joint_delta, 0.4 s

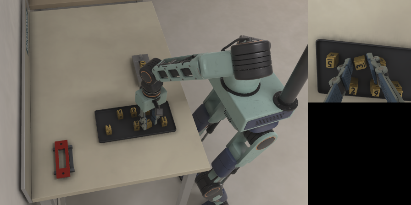R joints -54 49 -67 132 67 49 15, 382 -13 43, 0 0 -100, 97 24 0, 35. Torso joints 392. Base. Camera 683 683 1134, -25 -56 -79, -94 34 6

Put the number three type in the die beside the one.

R500500501500500500500465 B500500500
